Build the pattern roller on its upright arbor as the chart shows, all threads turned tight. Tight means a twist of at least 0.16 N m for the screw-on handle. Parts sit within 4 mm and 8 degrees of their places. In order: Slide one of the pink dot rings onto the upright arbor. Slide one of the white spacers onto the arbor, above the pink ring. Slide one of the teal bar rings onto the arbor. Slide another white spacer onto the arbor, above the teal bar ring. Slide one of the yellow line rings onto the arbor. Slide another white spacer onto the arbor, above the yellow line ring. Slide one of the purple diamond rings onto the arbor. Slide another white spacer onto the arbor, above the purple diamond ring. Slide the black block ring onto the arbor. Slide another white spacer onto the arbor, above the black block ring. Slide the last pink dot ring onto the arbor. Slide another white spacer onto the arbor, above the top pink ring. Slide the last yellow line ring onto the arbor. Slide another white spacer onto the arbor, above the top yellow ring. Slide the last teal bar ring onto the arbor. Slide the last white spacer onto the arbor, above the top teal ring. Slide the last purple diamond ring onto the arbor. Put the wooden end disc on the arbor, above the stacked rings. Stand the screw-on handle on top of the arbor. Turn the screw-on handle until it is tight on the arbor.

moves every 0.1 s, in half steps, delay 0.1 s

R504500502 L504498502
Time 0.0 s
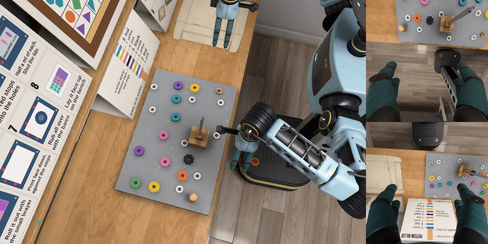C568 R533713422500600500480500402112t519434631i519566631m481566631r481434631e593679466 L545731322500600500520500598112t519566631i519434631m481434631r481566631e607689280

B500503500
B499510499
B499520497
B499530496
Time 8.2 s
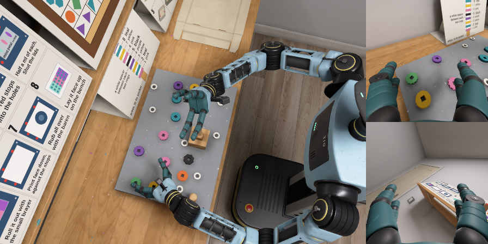C568 R496712346440453435483428568112t519434631i519566631m481566631r481434631e593762423 L470787312439548564572500569112t519566631i519434631m481434631r481566631e573781252

R492768686484546378500e640594510
R526756665480526381500e628566513
R553726636476508393500e611544512
R571686607472498409500e594528512
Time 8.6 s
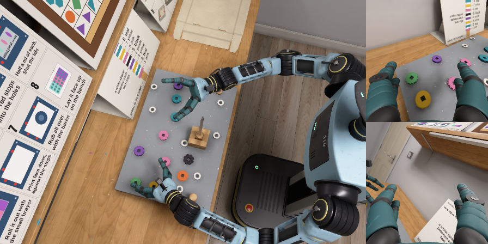C568 R493752375410497457464453580112t519434631i519566631m481566631r481434631e614774425 L470787312439548564572500569112t519566631i519434631m481434631r481566631e573781252

R581648582472490423500e580516512
R583612559472486440500e568508512
R582580541475484452500e557504509
R572556529478484464500e546500509
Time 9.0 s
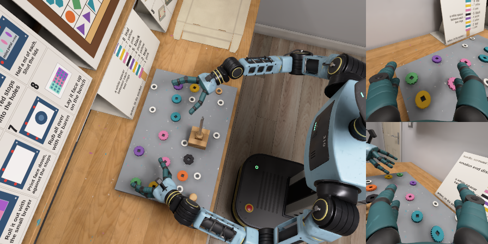C568 R504776388416526452447483583112t519434631i519566631m481566631r481434631e626776427 L470787312439548564572500569112t519566631i519434631m481434631r481566631e573781252

R558536518484486474500e535498507
R542522512488490484500
R525512506494494490500
R514504503497496495500
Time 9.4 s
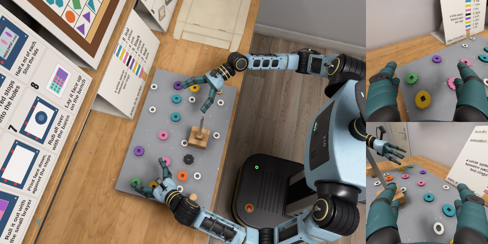C568 R513783391424532444440498580112t519434631i519566631m481566631r481434631e631776428 L470787313439548564572500569112t519566631i519434631m481434631r481566631e573781252

hold
R504500500
hold
hold
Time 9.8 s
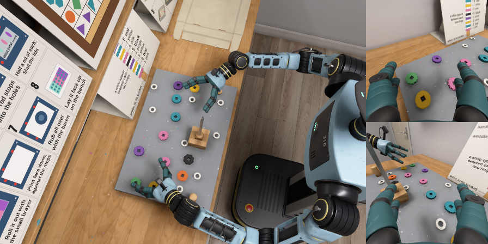C568 R514783391425533442439500579112t519434631i519566631m481566631r481434631e631776428 L470787313439548564572500569112t519566631i519434631m481434631r481566631e573781252

hold
hold
hold
R503498498
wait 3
R501500502t500501500i500499500m500499500r500501500 L504498502t500499500i500501500m500501500r500499500
R495508515502492499500t500512500i500488500m500488500r500512500 L513498518501496502500t500488500i500512500m500512500r500488500
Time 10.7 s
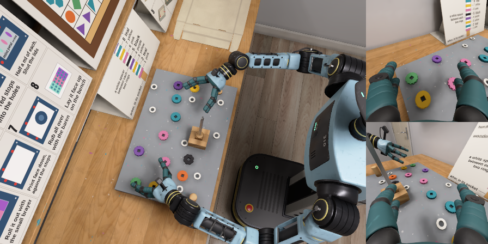C568 R514783391425533443439500579112t519434631i519566631m481566631r481434631e631776428 L470787313439548563572500569112t519566631i519434631m481434631r481566631e573781252

R490518530502482499500 L526500535502492503500
R485528537502470496500t500511500i500489500m500489500r500511500 L540504557506482506500t500489500i500511500m500511500r500489500
R485532537502464496500t500511499i500490499m500490499r500510499 L549512571508474509500t500489500i500511500m500511500r500489500
R486536534502460496500t500511500i500489500m500489500r500511500 L553522578509468511500t500489500i500511500m500511500r500489500
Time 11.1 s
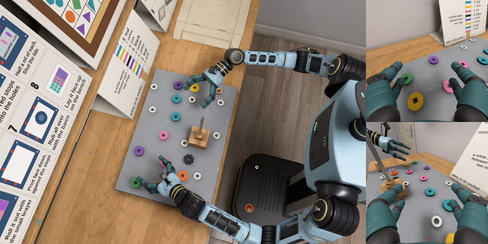C568 R512787396433535434430500571088t519448631i519553631m481553631r481447631e625775429 L474788320434545560567500574088t519552631i519447631m481447631r481553631e578784257

R488538531503458498500t500511500i500489500m500489500r500511500 L553532575510466513500t500489500i500511500m500511500r500489500
R490542525503462498500t500512500i500488500m500488500r500512500 L545538562509472511500t500489500i500511500m500511500r500489500
R492542521503468498500t500512500i500489500m500489500r500511500 L534540545507478507500t500489500i500511500m500511500r500489500
R494530513503478498500t500512500i500489500m500489500r500511500 L521532527t500495500i500511500m500511500r500489500
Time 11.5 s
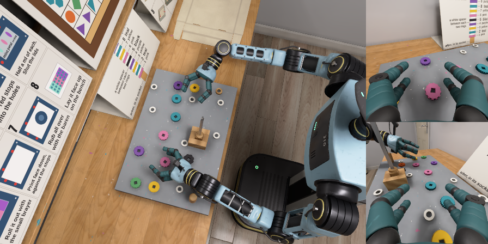C568 R511794400449536422416500555060t519463631i519539631m481539631r481460631e614772427 L481793330423538550554500584061t519537631i519460632m481460632r481540632e591790269

R499518506t500512500i500488500m500488500r500512500 Lt500495500i500504500m500504500r500496500
Rt500505500i500489500m500489500r500512500 Li500505500m500505500r500495500
Rt500505500i500495500m500495500r500505500 Lt500494499i500507499m500507499r500493499
Rt500501500 Lt500499499i500501499m500501499r500499499
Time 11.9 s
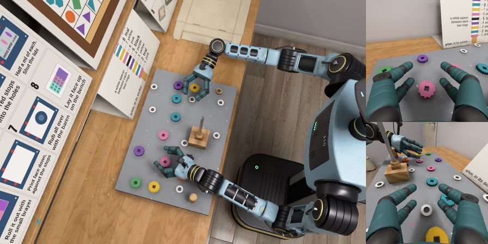C568 R510796401453537420414500550039t519473631i519528631m481528631r481472631e610771427 L482796332421538548552500585049t519532631i519467631m481467631r481533631e593790272

Rt500506499i500494499m500494499r500506499 Li500501500m500501500r500499500
Rt500501500i500499500m500499500r500501500 Lt500501500
Rt500504499i500493498m500493498r500507498
Rt500498500i500499500m500499500r500501500 L501498497
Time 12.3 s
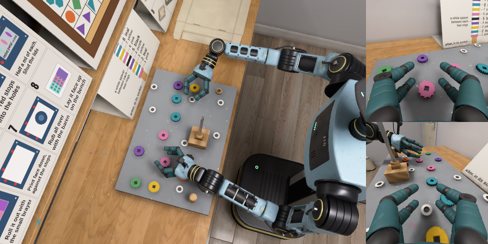C568 R510796401453537420414500550030t519477631i519523630m481523630r481477630e610771427 L482796332421538548552500585048t519532631i519468631m481468631r481532631e593790272

Rr500499500 L500500496
Ri500502501m500502501r500498501
hold
Ri500501500m500501500
L501498497
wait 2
L502510499
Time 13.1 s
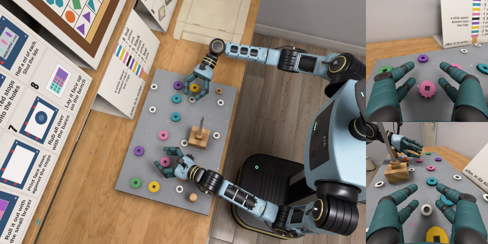C568 R510796401453537420414500550034t519475631i519525631m481525631r481475631e610771427 L482796331421538548552500585048t519532631i519468631m481468631r481532631e593790272

L504524500
L504536500
L504538500
L503534501
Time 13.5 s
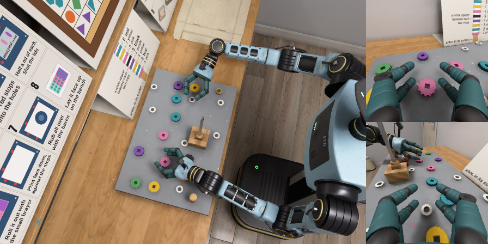C568 R510796401453537420414500550034t519475631i519525631m481525631r481475631e610771427 L482800331421537548552500585048t519532631i519468631m481468631r481532631e594790272

L502528499
L502518499
hold
hold
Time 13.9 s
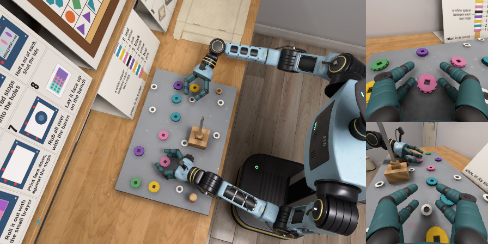C568 R510796401453537420414500550034t519475631i519525631m481525631r481475631e610771427 L482804331421537548552500585048t519532631i519468631m481468631r481532631e594791272

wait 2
L503500498t500495501i500505500m500505500r500495500
hold
Lt500495500i500505500m500505500r500495500
L503500498i500504499m500504499r500496499
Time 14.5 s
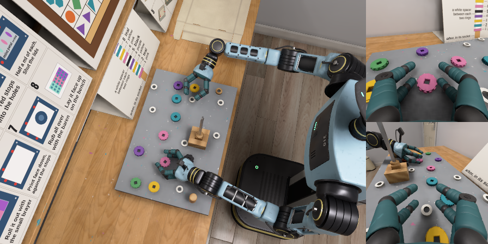C568 R510796401453537420414500550034t519475631i519525631m481525631r481475631e610771427 L482804331421537548552500585040t519528632i519472631m481470632r481528631e595791271

Lt500492498i500512497m500513497r500487497
L503496498t500488496i500519494m500521494r500480494
L503476498500502500500
L502448499500506500500t500505501i500494502m500504500r500499500
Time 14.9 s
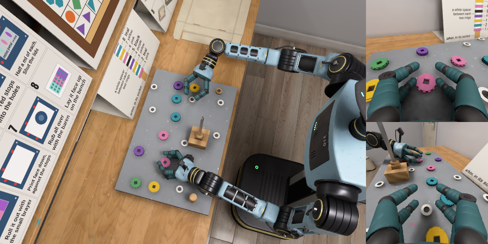C568 R510796401453537420414500550034t519475631i519525631m481525631r481475631e610771427 L483804331421538548552500585017t519518629i519485628m481472631r481525631e595791271

L503412501501516502500
L506384501501526502500t500508503i500487504m500504500r500499500
L510368505501538502500m500505499e423478432
L516362507500546500500m500506499
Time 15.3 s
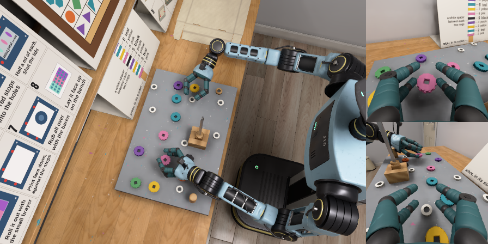C568 R510796401453537420414500550034t519475631i519525631m481525631r481475631e610771427 L483791332425537555559500581032t519525631i519477631m481472632r481527631e589789266

L520366509500552500500m500506499r500496499
L523370511500554500500m500506499
R502498499 L526376515500554500500m500506499r500495499
L527380516500556500500m500506499r500494499
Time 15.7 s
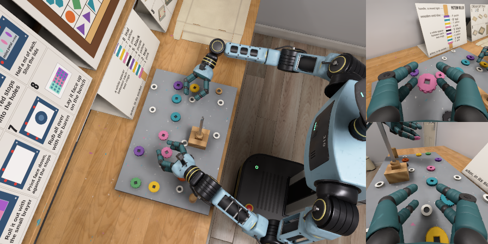C568 R510796401453537420414500550034t519475631i519525631m481525631r481475631e610771427 L486771334442538572578500563034t519525631i519475631m481473631r481528631e575783257

L530384519501556502500m500507499
L534386521501556502500r500493499
L542390526501556502500r500492499
L550392532500554500500
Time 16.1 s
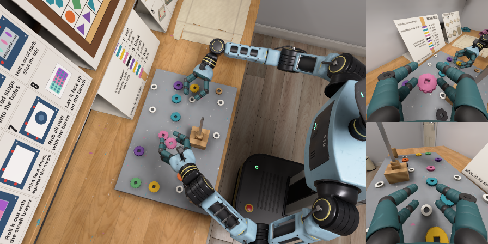C568 R510796401453537420414500550034t519475631i519525631m481525631r481475631e610771427 L491754337464538585592500539034t519525631i519475631m481474632r481528631e562775256

L563400541500554500500m500508498r500491499
L576412552500554500500
L591444564501552502500r500491498
L600476570503548501500r500490498
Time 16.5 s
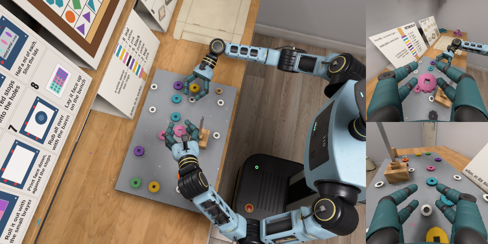C568 R510796401453537420414500550034t519475631i519525631m481525631r481475631e611771427 L500739344489538592599500511034t519525631i519475631m481473632r481528632e553767261

L596506568502536499500m500509498
L581520556502524499500
L555518536r500489497
hold
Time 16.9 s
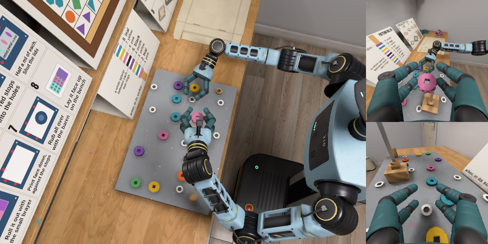C568 R510796401453537420414500550034t519475631i519525631m481525631r481475631e611771427 L515739354506538592600500493034t519525631i519475631m481473632r481527632e554769265

Lm500510497
Lr500489497
Lm500511497r500488497
hold
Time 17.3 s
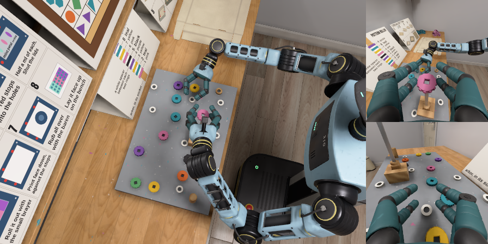C568 R510796401453537420414500550034t519475631i519525631m481525631r481475631e610771427 L517740356508537593600500491034t519525631i519475631m481473631r481526631e555770265

L503500498m500512497
hold
R503504498 L502506499m500513497r500488497
R503516498 L503518501r500487497
R503528498 L501530502
R502536496 L503542501m500514497r500487496
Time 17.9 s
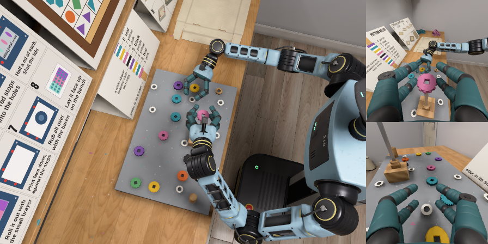C568 R510798401453537420414500550034t519475631i519525631m481525631r481475631e610772426 L517742356508537593600500491034t519525631i519475631m481473631r481526631e556771265

R502536496 L502552499
R502530496 L502566499r500486496
R503522498 L502584499m500515496
L502606499
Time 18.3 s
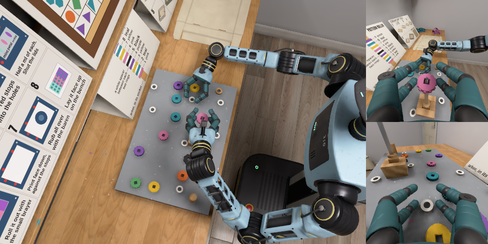C568 R510803401453537420414500550034t519475631i519525631m481525631r481475631e610773425 L517752356508537593600500491034t519525631i519475631m481473631r481526631e560775263

L502626499
L501636497m500516496
L501634497r500485496
L503624498
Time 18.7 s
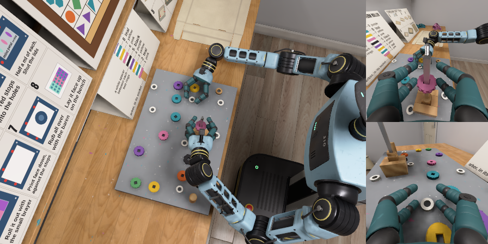C568 R511804401453537420414500550034t519475631i519525631m481525631r481475631e610773425 L517772356508537593600500491034t519525631i519475631m481473631r481526631e568780261

L503602498m500517496
L503576498
L502548499
Rr500500499 L502526499m500518495r500484496
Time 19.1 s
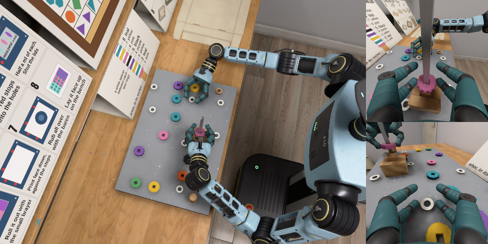C568 R511804401453537420414500550034t519475631i519525631m481525631r481475631e610773425 L517786356508537593600500491034t519525631i519475631m481473631r481526631e573783261

hold
Rm500499500
hold
Lm500519495
Lr500483496
Rt500504500i500495500m500495500r500504500 Lt500512500i500488500m500507497r500496498
R503500501 L501498502t500524500i500476500m500492500r500510500
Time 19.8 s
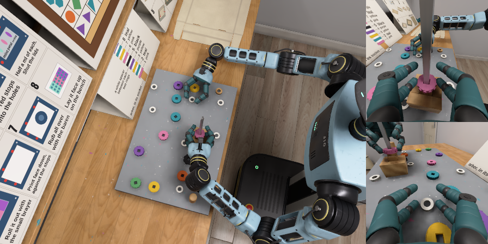C568 R511804401453537420414500550034t519475631i519525631m481525631r481475630e610773425 L517787356508537593600500491034t519525631i519475631m481474631r481527631e573783261

Rt500504500i500495500r500504501 Lt500528500i500471500m500480501r500522501
Rt500504500i500496500m500494500r500504501 Lm500475501r500526501
Rt500500501i500499500m500498499r500500501 L501494486m500478499
Rt500505499i500491498m500489497r500508498 L498484459m500486499r500512499
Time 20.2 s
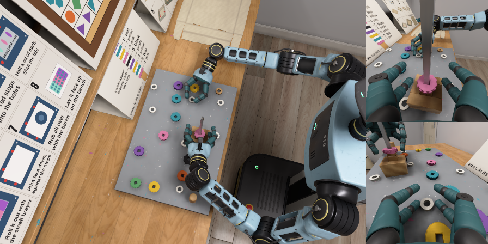C568 R511804401453537420414500550023t519480631i519520631m481523632r481479631e610773425 L517787356508537592600500491090t519553631i519448632m481455632r481547633e573783261

Rt500511496i500482493m500480493r500518493 L493478427500498496500m500493499
Rt500514494i500479491m500478491r500522491 L486472398500498493500
R502488499t500497501i500505502m500500501r500502500 L482474379498496489500
R502468499i500513505m500501501 L479478367499496487500
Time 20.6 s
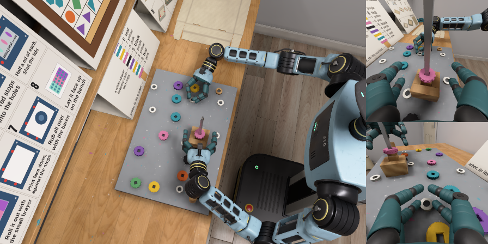C568 R511804401453537420414500550000t519491627i519504625m481517630r481480631e610773425 L516784345508537593600498492094t519555631i519445631m481446631r481555632e574782253

R501434497m500501501 L476484362499496487500
R502400492r500503500 L477492359498496485500
R502374485 L476506362499496487500
R504362476500502500500r500503500 L476526366499496487500
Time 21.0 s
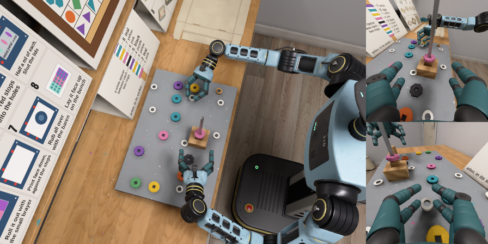C568 R511794400453538420414500551020t519481631i519518631m481520632r481480631e611771428 L512782324508538592599491495094t519555631i519445631m481445631r481555631e576779243

R504356469498504501500m500498500e504472530 L478542384500496488500
R506356464498504501500r500503499 L484554409
R508356455498504501500m500497499 L491548440
R510358447498504501500r500503499 L496534467
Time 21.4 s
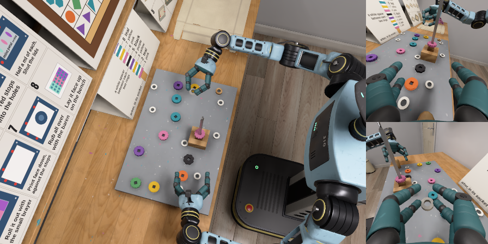C568 R511772396451538421415500552021t519481631i519518631m481521632r481481632e612767432 L508788307508537593599485497094t519555631i519445631m481445631r481555631e578777238

R511364437498506501500m500496499r500503499 L498516485499500498500
R512370424m500496499
R515382411498504501500
R519396397498504501500m500495499
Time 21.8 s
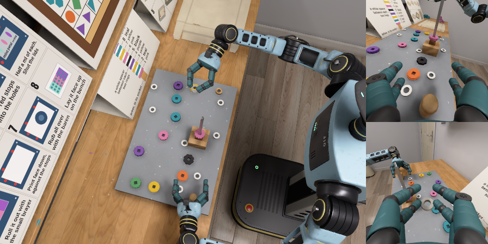C568 R512751386449538423417500555021t519481631i519518631m481520632r481481631e608762434 L508791304509537592599484497094t519555631i519445631m481445631r481555631e578777238

R521420381498504501500r500504499
R522448371498504501500
R521476374m500495498
R521500389498502501500
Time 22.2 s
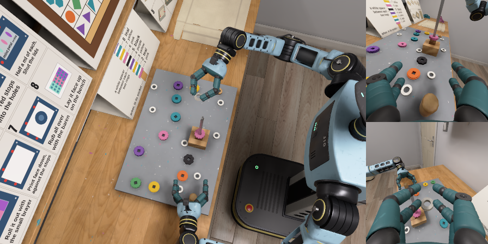C568 R514739368447538424418500557021t519481631i519518631m481520632r481481631e603761432 L508791304509537592599484497094t519555631i519445631m481445631r481555631e578777238

R516508420m500494498
R511508453
R508504479r500505498
R505502492
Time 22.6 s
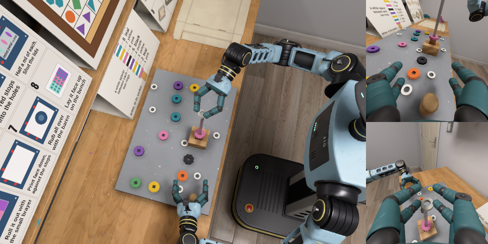C568 R516740356446537424418500558021t519481631i519518631m481519631r481481632e601762429 L508791304509537592599484497094t519555631i519445631m481445631r481555631e578777238

hold
Rm500494498
hold
hold
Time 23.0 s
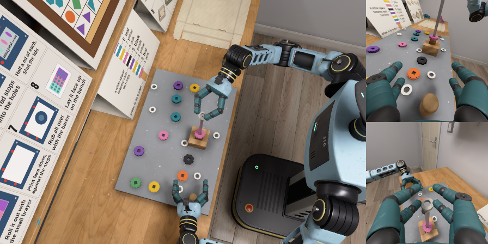C568 R516741355447537424418500558021t519481631i519518631m481519631r481481631e601763429 L508791304509537592599484497094t519555631i519445631m481445631r481555631e578777238

Rm500493498r500506498
L504498502
R502500503
hold
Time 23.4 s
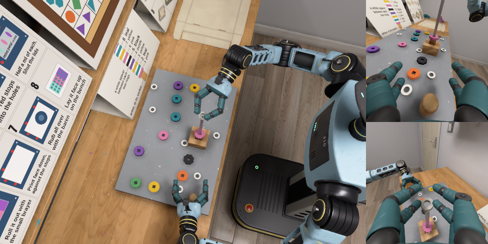C568 R516741355447537424418500558021t519481631i519518631m481519631r481481631e601763429 L508791304509537592599484497094t519555631i519445631m481445631r481555631e578777238

hold
hold
L503500501
Rr500507499
R504500500
